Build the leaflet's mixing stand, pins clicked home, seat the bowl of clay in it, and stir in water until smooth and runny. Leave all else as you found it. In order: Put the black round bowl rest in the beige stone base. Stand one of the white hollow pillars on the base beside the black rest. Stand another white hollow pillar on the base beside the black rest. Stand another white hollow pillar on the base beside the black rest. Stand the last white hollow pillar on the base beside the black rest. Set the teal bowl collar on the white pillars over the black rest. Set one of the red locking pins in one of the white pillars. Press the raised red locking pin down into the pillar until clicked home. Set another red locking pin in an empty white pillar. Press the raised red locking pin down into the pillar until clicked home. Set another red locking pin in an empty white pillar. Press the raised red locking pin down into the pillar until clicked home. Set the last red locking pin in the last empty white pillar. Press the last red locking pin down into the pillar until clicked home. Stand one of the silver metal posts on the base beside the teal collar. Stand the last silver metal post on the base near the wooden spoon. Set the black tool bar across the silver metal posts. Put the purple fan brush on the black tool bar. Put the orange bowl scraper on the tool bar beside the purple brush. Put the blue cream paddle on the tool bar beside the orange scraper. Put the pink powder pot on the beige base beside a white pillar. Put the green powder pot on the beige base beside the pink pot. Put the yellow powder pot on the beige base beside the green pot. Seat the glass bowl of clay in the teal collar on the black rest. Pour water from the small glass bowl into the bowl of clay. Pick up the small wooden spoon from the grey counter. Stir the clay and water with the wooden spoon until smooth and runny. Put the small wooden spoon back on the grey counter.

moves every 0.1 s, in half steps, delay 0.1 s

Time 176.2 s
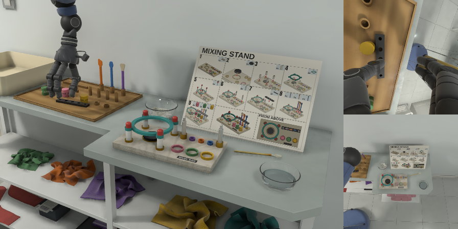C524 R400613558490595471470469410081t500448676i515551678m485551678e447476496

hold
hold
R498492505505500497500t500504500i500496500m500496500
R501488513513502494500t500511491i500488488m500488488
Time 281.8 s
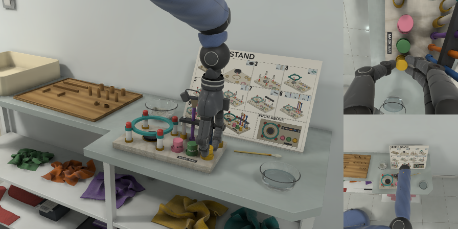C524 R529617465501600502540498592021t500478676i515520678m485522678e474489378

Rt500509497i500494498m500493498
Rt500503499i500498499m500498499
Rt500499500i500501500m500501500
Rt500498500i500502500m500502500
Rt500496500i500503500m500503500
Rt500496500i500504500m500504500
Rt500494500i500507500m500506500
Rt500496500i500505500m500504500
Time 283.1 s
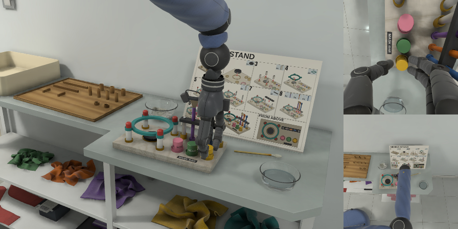C524 R529617465501600502540498592036t500470676i515528678m485528678e474489378

R496468500
R496472500
R498482501e501494506
Re502496508
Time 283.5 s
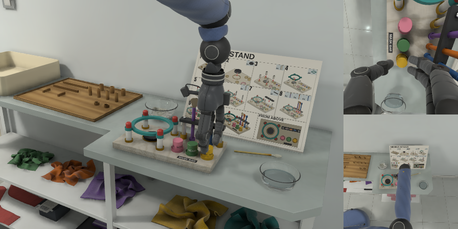C524 R529612465501600502540498592036t500470676i515528678m485529678e473487377

R498496501
R497498499500502500500
hold
hold
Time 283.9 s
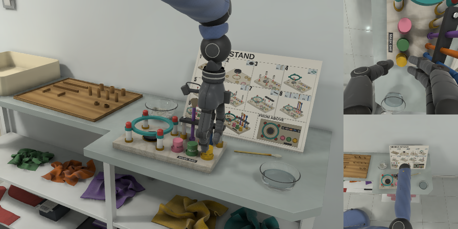C524 R529612465501600502541498591036t500470676i515528678m485529678e473486377

R496474502t500495500i500504500m500504500
R496452502t500487500i500513500m500513500
R496428502t500479500i500521500m500521500
R496418502t500475500i500526500m500526500e495472498
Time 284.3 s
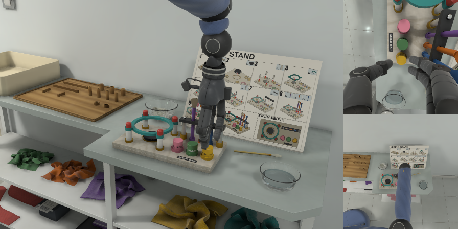C524 R529606464501600502541498591051t500462677i515536678m485536678e472484375

R494412507t500473500i500527500m500527500e495466503
R487414515t500473500i500528500m500528500e496466511
R474418539t500478500i500523500m500523500e500464529
R457426564t500485499
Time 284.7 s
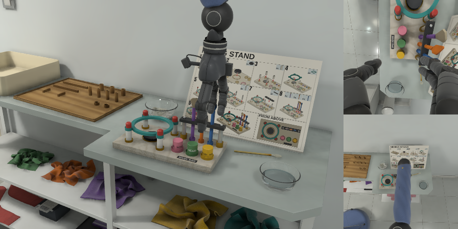C524 R528588467501600502541498591117t500430677i515569679m485569679e471476376

R440452588498500501500
R426482601t500497500
R423502609t500499500e514494582
R423512609t500501500e513494589
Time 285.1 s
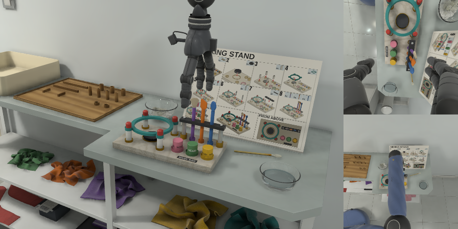C524 R515581485501600501541499591137t500419677i515578678m485578679e473472389

R428516611t500501500e512500592
R435522612e512510601
R448532615501500502500e510518610
R457536621e506522616
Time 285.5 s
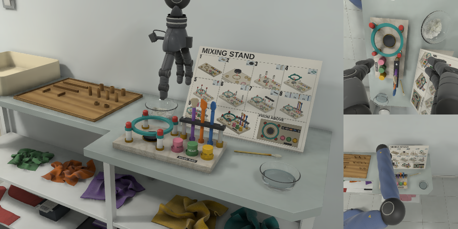C524 R503585505501600500541499591136t500420677i515578678m485578679e474471404

R466542622500500500500
R475546617
R480544609
R483540596e489532600
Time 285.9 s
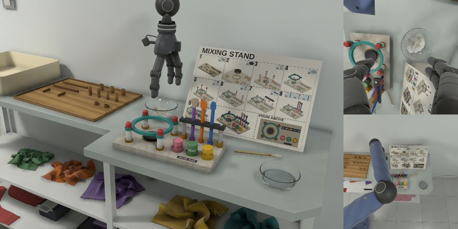C524 R496595534500600499541501591136t500420677i515578678m485578679e474478435

R488534565
R493530532
R497518508
R498504501
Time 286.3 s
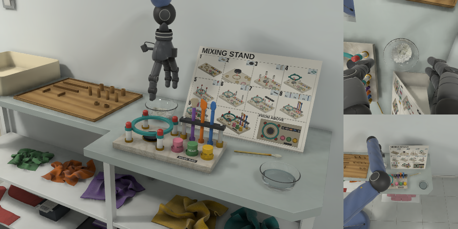C524 R494602545500600499541501591136t500420677i515578678m485578679e473481444

hold
hold
R496512500
R495526498
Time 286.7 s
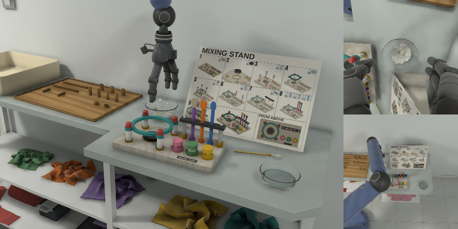C524 R494603546500600500541500591136t500420677i515578678m485578679e473482444

R495538498
R497540499500498500500
R497540499
R496534500e500524513
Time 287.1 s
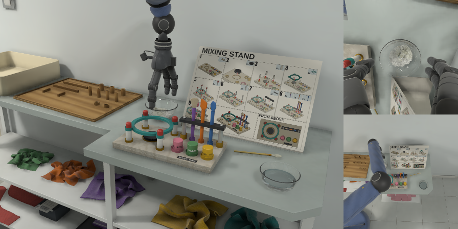C524 R494611546500600500540500591136t500420677i515578678m485578679e474486445

R496518500e499514512
Re499506507
hold
hold
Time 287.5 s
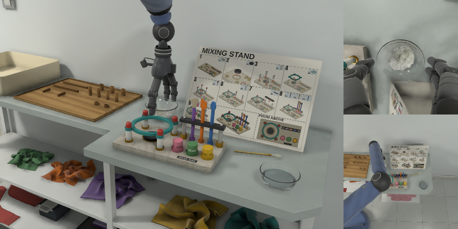C524 R494616546500600500540500592136t500420677i515578678m485578679e474488446

hold
R498498501t500504500i500497499m500497499
Rt500512500i500489500m500489500
Ri500489500
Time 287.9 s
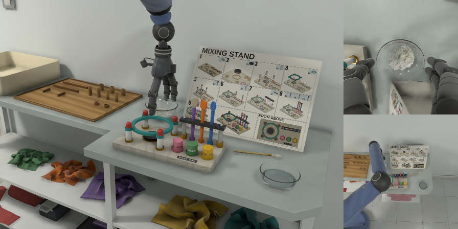C524 R494616546500600500540500592128t500425677i515574678m485574678e474488446

Rt500509500i500488500m500488500
Rt500493500i500488500m500489500
Rt500494500i500500499m500501500
Rt500502501i500499500m500500501
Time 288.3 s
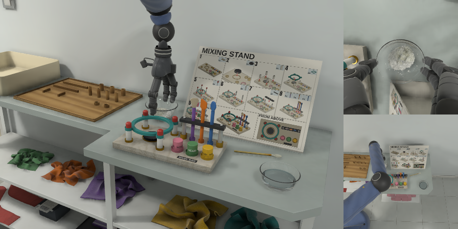C524 R494616546500600500540500592116t500426677i515564678m485564678e474489446

Rt500512502i500495501m500496501
R497494499t500520501i500486501m500486500
R497478499i500485501
R496456497t500517500i500484500m500487499
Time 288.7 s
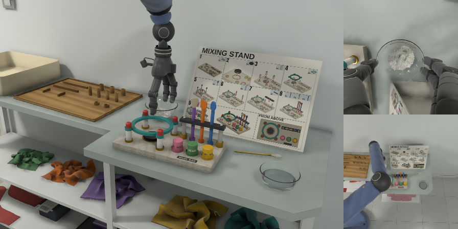C524 R494615545500600500540500592112t500429677i515564678m485563679e474488446

R495434480m500487500
R493420457
R494414430500502500500e506454429
R494416412e506456413
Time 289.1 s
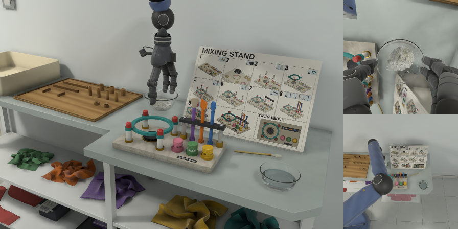C524 R493600537501600501540499592112t500429677i515563678m485563678e475480435

R494426397e505464398
R492440389e503474388
R489458382e500486387
R486476381e498498386
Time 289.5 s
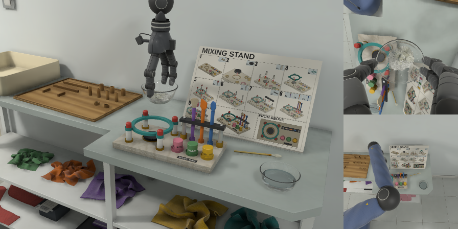C524 R493589518501600501541499591112t500429676i515563678m485563678e475473417

R482498391e496510398
R478516406e496518416
R479526437e499522445
R487526468e502520475
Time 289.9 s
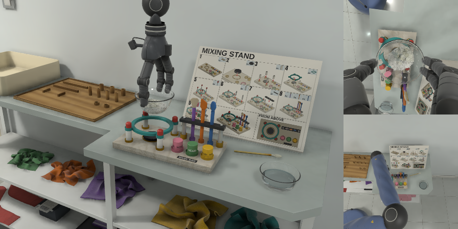C524 R489591495501600501541499591112t500429676i515563678m485563678e474475392

R493516490e502512495
hold
hold
hold
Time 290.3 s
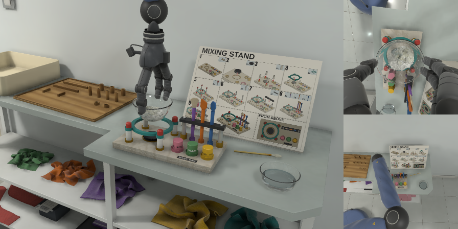C524 R488593494500600500541500591112t500429676i515563678m485563678e474476391

hold
hold
hold
hold
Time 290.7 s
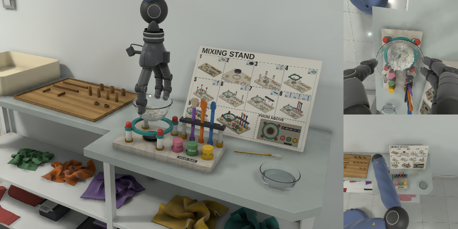C524 R488593494500600500541500591112t500429676i515563678m485563678e474476391

hold
hold
hold
hold
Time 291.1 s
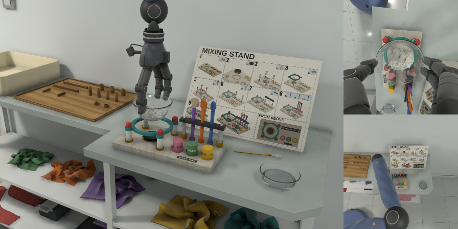C524 R488593494500600500541500591112t500429676i515563678m485563678e474476391

hold
hold
hold
hold
